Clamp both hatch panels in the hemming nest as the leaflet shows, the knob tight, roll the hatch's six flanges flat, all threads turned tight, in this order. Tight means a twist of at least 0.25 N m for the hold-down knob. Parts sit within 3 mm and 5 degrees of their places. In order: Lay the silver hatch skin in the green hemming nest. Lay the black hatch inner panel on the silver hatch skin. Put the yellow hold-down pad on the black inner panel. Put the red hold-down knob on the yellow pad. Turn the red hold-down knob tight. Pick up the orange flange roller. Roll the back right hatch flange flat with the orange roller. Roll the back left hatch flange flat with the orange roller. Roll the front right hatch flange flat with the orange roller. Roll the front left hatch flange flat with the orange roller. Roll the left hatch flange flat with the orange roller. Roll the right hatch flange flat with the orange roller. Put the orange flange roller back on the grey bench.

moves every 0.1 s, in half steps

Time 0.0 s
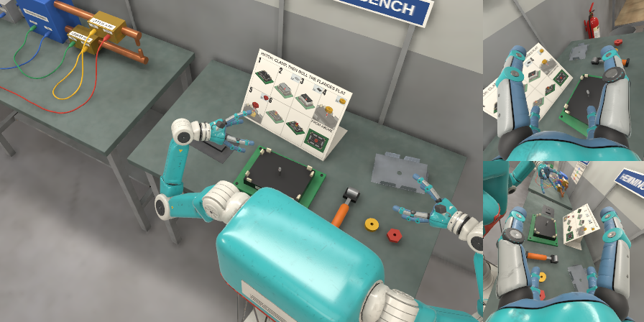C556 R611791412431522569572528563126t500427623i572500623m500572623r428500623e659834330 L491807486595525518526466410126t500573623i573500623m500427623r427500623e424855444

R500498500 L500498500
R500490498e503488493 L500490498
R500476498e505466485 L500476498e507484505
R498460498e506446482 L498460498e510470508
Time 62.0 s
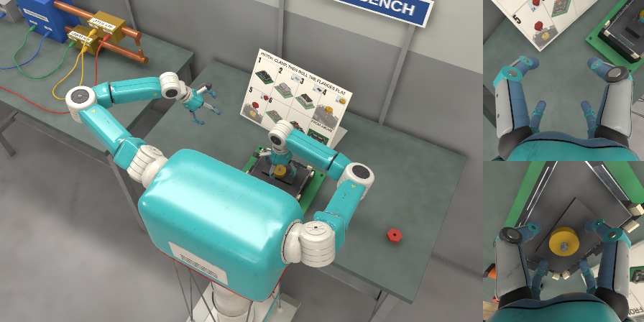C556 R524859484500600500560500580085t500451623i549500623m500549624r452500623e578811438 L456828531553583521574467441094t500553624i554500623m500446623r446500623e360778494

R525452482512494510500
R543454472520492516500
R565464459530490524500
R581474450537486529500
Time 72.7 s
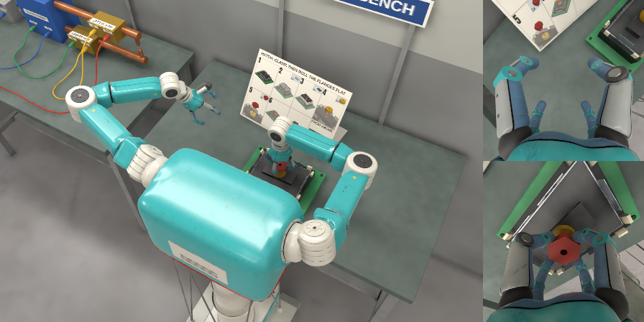C556 R523854485501600500452501412042t500473623i527500622m500528623r472500622e579799441 L456828531553583521574467441094t500553624i554500623m500446623r446500623e360777495

hold
hold
R498498498500504500500
R498498498500522500500t500522489i470500485m500469484r530500486
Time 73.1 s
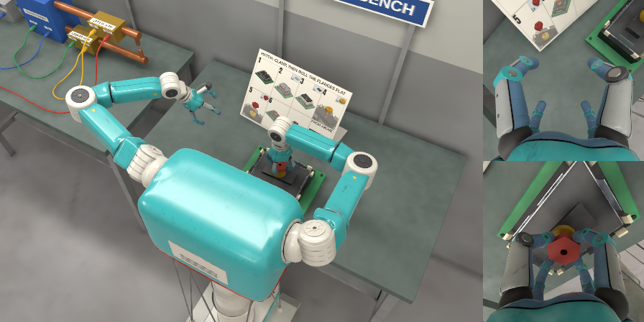C556 R523854485500600500451501413042t500473623i528500622m500528623r472500622e579799441 L456828531553583521574467441094t500553624i554500623m500446623r446500623e360777495

R498498498500544500500t500520490i473500486m501472486r527500487
R498498498502572500500t500519491i474500488m501473487r526499489
R498496498502594500500t500518492i475499489m501474489r525499490
R498496498502602502500i476499489m501475489r524499490
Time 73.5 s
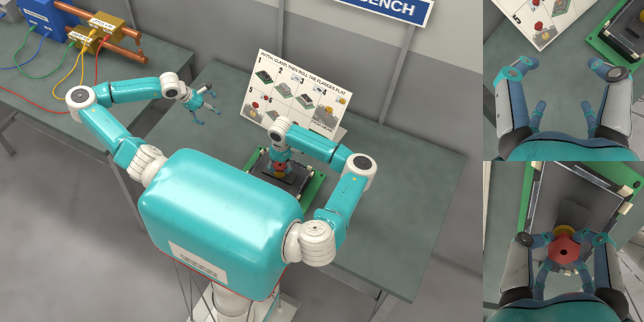C556 R523854485501600500415501447042t500473623i528500622m500528623r472500623e579801440 L456828531553583521574467441094t500553624i554500623m500446623r446500623e360777495

R496498499502604502500
R496496499502606500500i476499489r524499490
R496496501500606500500t500518492i476499490r524499490
R496496501502606502500i477499490r524499490
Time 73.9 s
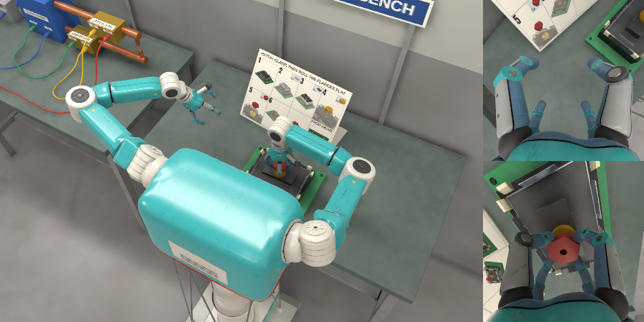C556 R523854484501600500401501512042t500473623i528500622m500528623r472500623e578806440 L456828531553583521574467441094t500553624i554500623m500446623r446500623e360777495

R496496501502604502500e497514497
R496496501502604502500
R496496501502606502500
R496496501502606502500e495514497
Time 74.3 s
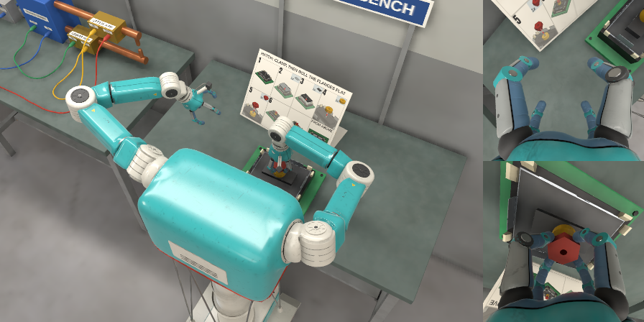C556 R523854484500600500445500584042t500473623i528500622m500528623r472500623e577809439 L456828531553583521574467441094t500553624i554500623m500446623r446500623e360777495

R496496501502606502500e500496502
R498496500502604500500
R498496500502606500500
R498496500502606502500e500500500
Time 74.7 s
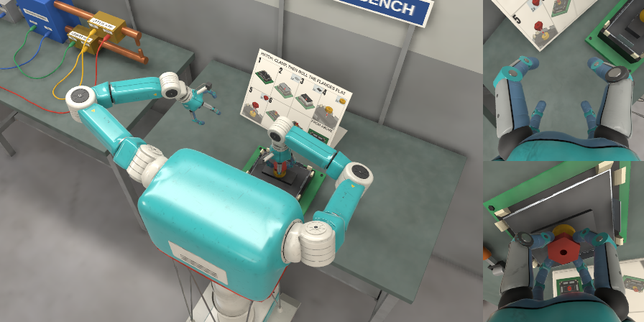C556 R523855484500600500520500598042t500473623i527500622m500528623r472500623e576811438 L456828531553583521574467441094t500553624i554500623m500446623r446500623e360777495

R498496500502604502500e502492502
R498496500502604502500e500500500
R498496500502604502500e502498500
R498496500502604500500
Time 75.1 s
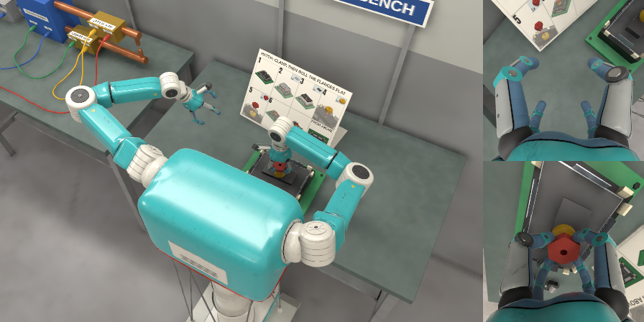C556 R523855484500600500583500556042t500473623i528500622m500529623r472500623e577810438 L456828531553583521574467441094t500553624i554500623m500446623r446500623e360777495

R498496500502606500500e496510499
R498496500502604502500
R498496500502600502500
R498496500502588502500
